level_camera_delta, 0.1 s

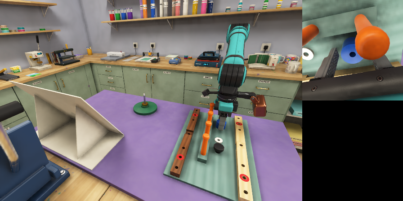R 295 409 528, 0 100 0, 39 0 92, 58. Camera 440, -2 47 88, 100 5 0

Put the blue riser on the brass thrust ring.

R500500499500500500471
